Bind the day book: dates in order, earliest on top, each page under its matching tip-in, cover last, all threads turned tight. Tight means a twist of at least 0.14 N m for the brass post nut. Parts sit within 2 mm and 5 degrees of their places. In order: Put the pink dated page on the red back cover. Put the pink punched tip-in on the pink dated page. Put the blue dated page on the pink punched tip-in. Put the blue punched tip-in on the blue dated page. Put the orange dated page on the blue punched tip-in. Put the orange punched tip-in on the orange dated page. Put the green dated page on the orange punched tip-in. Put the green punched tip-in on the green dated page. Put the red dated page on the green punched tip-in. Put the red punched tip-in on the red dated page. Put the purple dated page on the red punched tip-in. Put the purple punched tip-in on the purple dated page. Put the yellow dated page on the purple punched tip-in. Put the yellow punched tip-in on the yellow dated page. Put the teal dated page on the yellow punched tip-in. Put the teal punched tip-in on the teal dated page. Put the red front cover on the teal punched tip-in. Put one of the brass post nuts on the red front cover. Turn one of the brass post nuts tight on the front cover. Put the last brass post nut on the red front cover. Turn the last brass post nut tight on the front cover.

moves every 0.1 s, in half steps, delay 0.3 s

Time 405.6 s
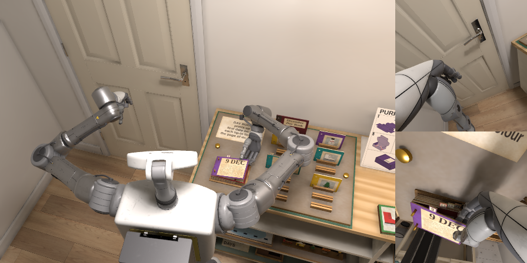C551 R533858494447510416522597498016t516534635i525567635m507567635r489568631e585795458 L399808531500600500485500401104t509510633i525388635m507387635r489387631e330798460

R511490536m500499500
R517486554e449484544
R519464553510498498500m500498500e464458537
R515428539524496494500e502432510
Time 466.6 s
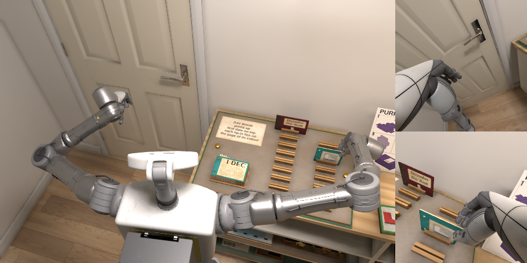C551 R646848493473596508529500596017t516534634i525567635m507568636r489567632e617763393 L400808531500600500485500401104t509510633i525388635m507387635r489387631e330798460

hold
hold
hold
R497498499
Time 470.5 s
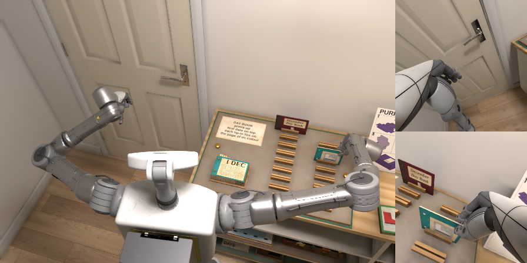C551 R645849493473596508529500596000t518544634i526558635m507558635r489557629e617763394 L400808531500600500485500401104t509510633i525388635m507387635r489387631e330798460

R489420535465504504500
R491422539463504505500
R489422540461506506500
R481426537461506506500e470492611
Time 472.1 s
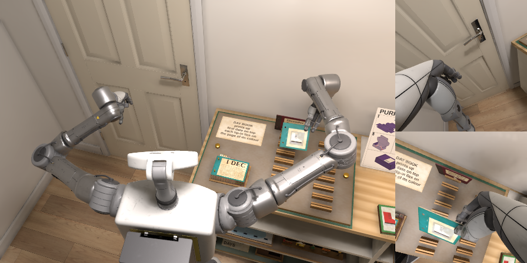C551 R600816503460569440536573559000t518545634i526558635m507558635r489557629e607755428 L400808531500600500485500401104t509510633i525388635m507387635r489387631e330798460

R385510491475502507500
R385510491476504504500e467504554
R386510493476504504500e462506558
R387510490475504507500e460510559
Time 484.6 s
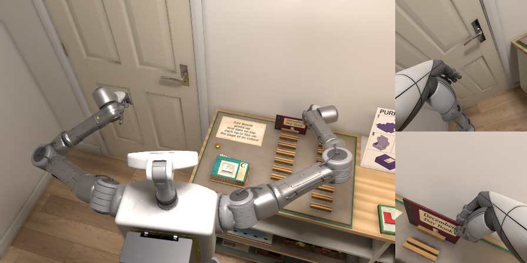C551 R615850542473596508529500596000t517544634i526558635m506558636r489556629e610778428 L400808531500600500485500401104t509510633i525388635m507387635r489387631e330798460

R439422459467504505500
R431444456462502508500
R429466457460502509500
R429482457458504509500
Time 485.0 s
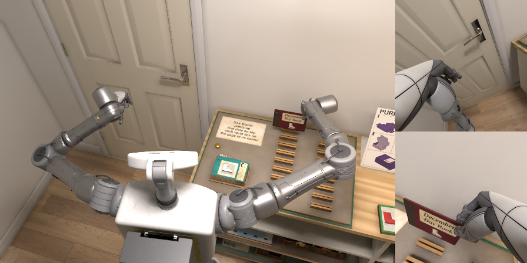C551 R611838539472596502530507595000t517544634i526558635m506558636r489556629e610768426 L400808531500600500485500401104t509510633i525388635m507387635r489387631e330798460

R429490457458504509500e478482536
R427492458460504509500e476482541
R427492458460504509500
R429494457460504509500
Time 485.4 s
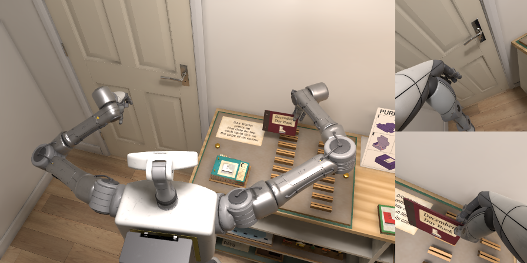C551 R595828528467591475532536588000t517544634i526558635m506558636r489556629e608762429 L400808531500600500485500401104t509510633i525388635m507387635r489387631e330798460

R429496457460502509500
R429496457458502509500
R429496457458504509500
R429496457460504509500
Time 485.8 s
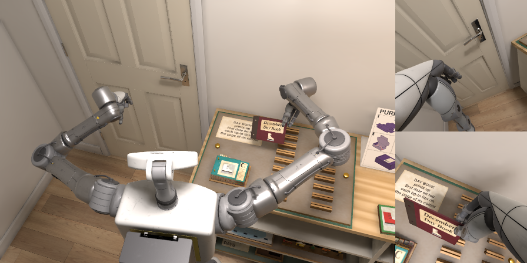C551 R580826519460579453532560573000t517544634i526558635m506558636r489556629e604759435 L400808531500600500485500401104t509510633i525388635m507387635r489387631e330798460

R428496455460504509500
R428498455460504509500
R430500454458504509500e470508541
R433510455458502509500
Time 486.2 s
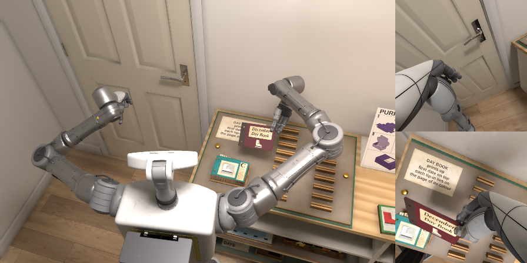C551 R566825509455560434530580553000t517544634i526558635m506558636r489556629e600759442 L400808531500600500485500401104t509510633i525388635m507387635r489387631e330798460

R436524458460502509500
R443548459460504509500
R451566462460504509500
R460580469466504506500
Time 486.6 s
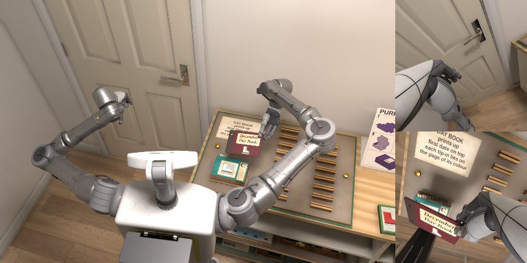C551 R551824500450537422526593527000t517544634i526558635m506558636r489556629e595760449 L400808531500600500485500401104t509510633i525388635m507387635r489387631e330798460

R472580475474504505500
R485564485486502504500
R494542492494500502500
R500520496
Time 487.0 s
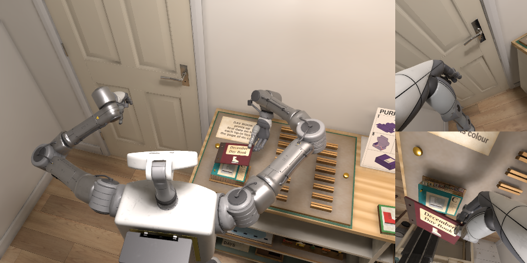C551 R541834493447514416522598503000t517544634i526558635m506558636r489556629e590771456 L399808531500600500485500401104t509510633i525388635m507387635r489387631e330798460

hold
hold
hold
hold
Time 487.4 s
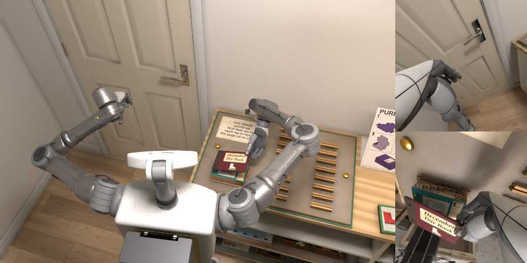C551 R539846491446505416520598493000t517544634i526558635m506558636r489557629e588779458 L400808531500600500485500401104t509510633i525388635m507387635r489387631e330798460

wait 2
R502498499
hold
R501500497
hold
R499500498
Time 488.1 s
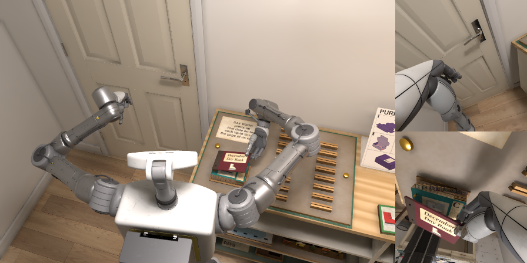C551 R539846491446505416520598494000t517544634i526558635m506558636r489556629e588779458 L399808531500600500485500401104t509510633i525388635m507387635r489387631e330798460

R493508499503498503500
R488518498507496506500
R490524498e489512509
R497524497
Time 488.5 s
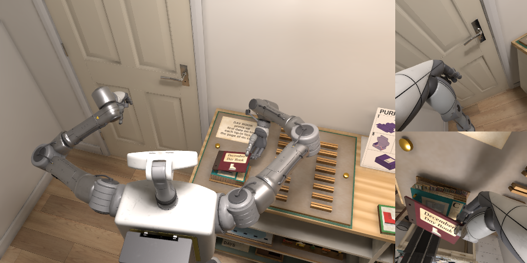C551 R539846491446505416520598494000t517544634i526558635m506558636r489556629e588779458 L400808531500600500485500401104t509510633i525388635m507387635r489387631e330798460

R501520497
R501516497
R501512497
R501512497
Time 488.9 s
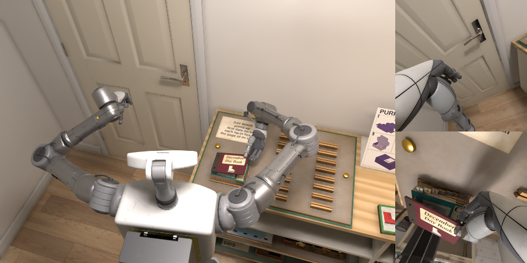C551 R537850491448506415517598497000t517544634i526558635m506558636r489557629e586781459 L399808531500600500485500401104t509510633i525388635m507387635r489387631e330798460

R501510497
R499506498502500499500
R500502496504500500500
R500498496506500499500
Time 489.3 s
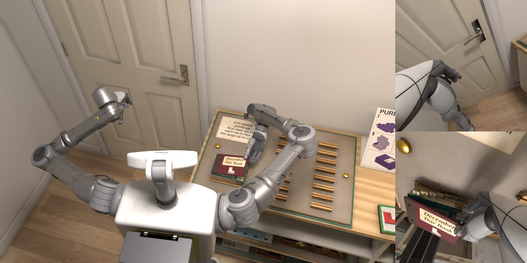C551 R537854491447507415517598497000t517544634i526558635m506558636r489556629e586783460 L400808531500600500485500401104t509510633i525388635m507387635r489387631e330798460

hold
R501498497502500499500
hold
hold
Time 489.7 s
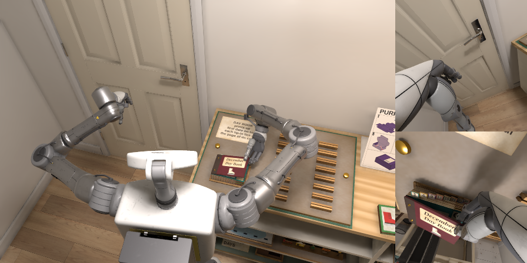C551 R537855491447509415518598499000t517544634i526558635m506558636r489557629e587783459 L399808531500600500485500401104t509510633i525388635m507387635r489387631e330798460

Rt500500499i500505500m500499500
Rt499494499i499505500m500499500
Rt499496498
Rt499495498i500505500m500499499
Rt499495500i501502500m500499499
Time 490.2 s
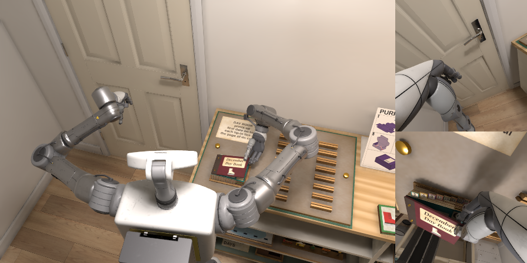C551 R537855491448510415518598500000t517543634i526559635m506558636r489557629e587783459 L399808531500600500485500401104t509510633i525388635m507387635r489387631e330798460

Rt499497501i501500500
Rt500500502
Rm500501500
hold
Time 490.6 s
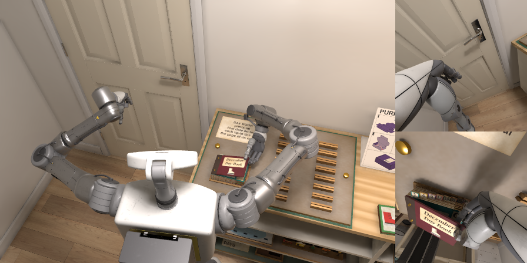C551 R537855491448510415518598500009t516536632i526565635m506558636r489556629e587783459 L400808531500600500485500401104t509510633i525388635m507387635r489387631e330798460

hold
R510496509t500499501i499501501m500507500r500509502
R521492524t500497500i499503500m500508499r500511502
R534478538i499503500
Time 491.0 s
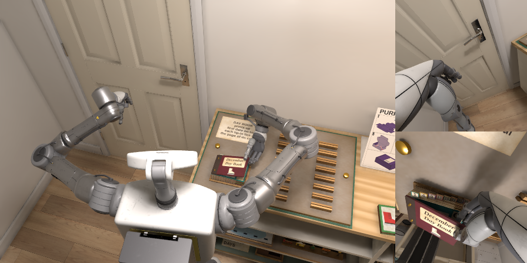C551 R537855491448510415518598500008t516537634i526564635m506559636r489556629e587783459 L400808531500600500485500401104t509510633i525388635m507387635r489387631e330798460

R540460542m500503500
R530430528
R513410510
R504420498
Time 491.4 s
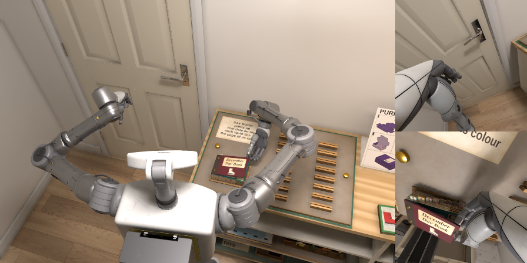C551 R542852497447510415518598500016t516534634i525567635m506566635r489567631e585783461 L400808531500600500485500401104t509510633i525388635m507387635r489387631e330798460

R500446496e498470501
R501474497
hold
hold
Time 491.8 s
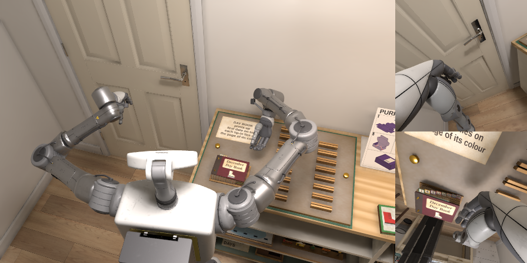C551 R545837499447510416518598500017t516534634i525567635m506567635r489567631e586776460 L399808531500600500485500401104t509510633i525388635m507387635r489387631e330798460

hold
hold
R500490496 L500490496
R501476497e493482505 L499476498e504482505
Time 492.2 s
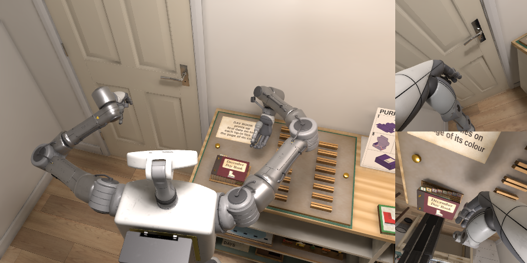C551 R545835500447510415518598500017t516534634i525567635m506567635r489567631e586773460 L399808531500600500485500401104t509510633i525388635m507387635r489387631e330798460

R499460498e492464506 L499460498e504464505
R499448498e493454505 L501446497e504452505
R500442496e495454504 L500440496e506450508
R501446497e495454504 L501444497e505452507
